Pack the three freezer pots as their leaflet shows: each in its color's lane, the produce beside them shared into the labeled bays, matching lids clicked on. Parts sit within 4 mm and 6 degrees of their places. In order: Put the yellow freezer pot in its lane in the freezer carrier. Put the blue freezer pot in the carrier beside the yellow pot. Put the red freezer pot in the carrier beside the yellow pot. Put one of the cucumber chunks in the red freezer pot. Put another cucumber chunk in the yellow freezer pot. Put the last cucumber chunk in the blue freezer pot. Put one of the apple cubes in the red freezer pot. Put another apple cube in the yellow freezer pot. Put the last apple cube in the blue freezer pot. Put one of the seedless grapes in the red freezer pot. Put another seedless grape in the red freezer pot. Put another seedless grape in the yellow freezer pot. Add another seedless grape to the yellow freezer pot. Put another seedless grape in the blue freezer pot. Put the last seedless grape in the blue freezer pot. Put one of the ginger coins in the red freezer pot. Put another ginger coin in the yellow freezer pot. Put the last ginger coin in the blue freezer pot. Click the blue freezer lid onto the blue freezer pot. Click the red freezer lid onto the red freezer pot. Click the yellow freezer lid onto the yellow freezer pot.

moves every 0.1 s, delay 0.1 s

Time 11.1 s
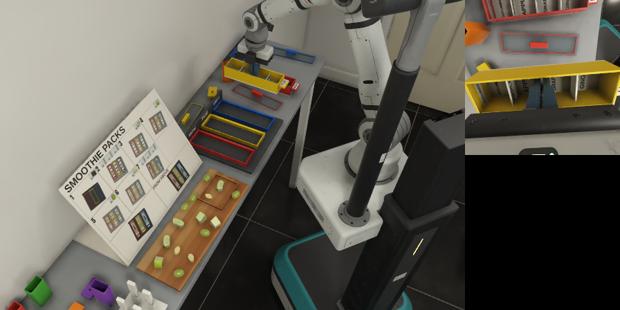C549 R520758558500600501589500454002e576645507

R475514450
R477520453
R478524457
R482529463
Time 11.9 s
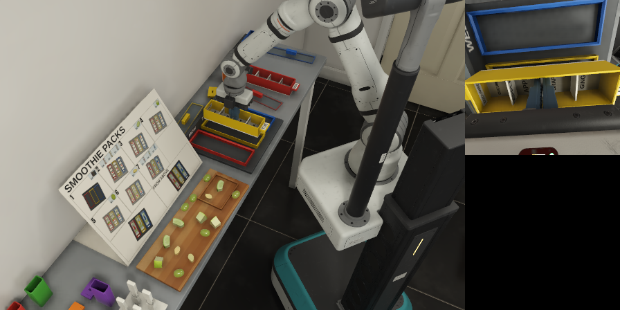C549 R503776525500600500590500456002e561649498

hold
hold
hold
hold
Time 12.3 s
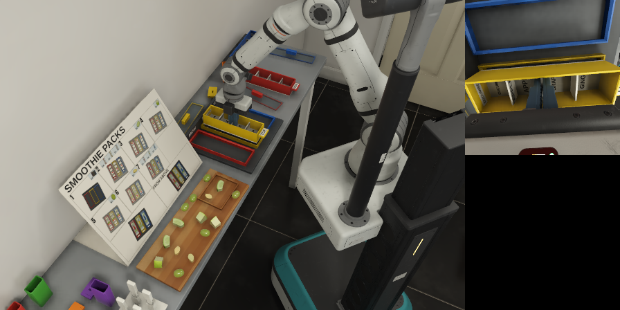C549 R503780524500600500589500455002e559650499

hold
R499501501
R499503501
R499504501
R500505501
R500505500
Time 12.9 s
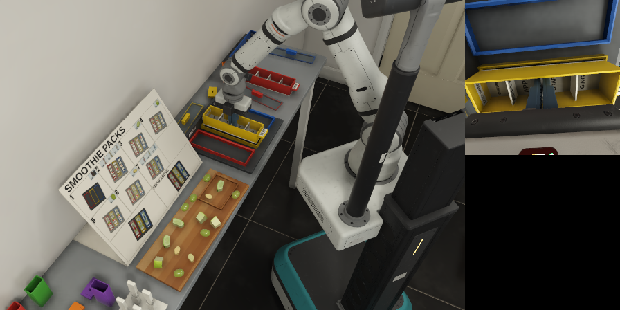C549 R503781524500600500589500455002e558651499

R500506500
R500506500
R500507500
R500505500
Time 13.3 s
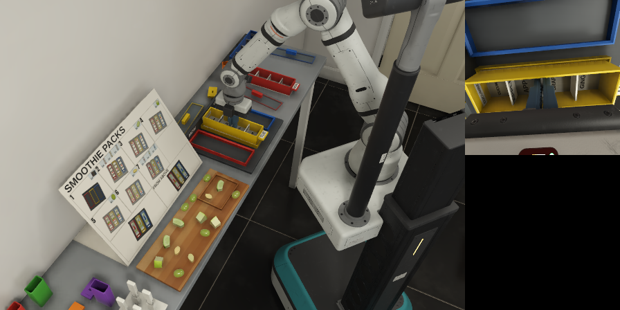C549 R503783524500600500590500456002e557652500

R500502500500500500512
R500501500
hold
hold
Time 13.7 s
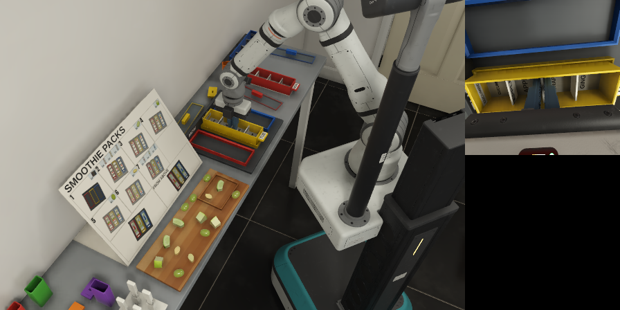C549 R503785524500600500590500455010e556653500

hold
hold
R500492500
R500483500
R500472500
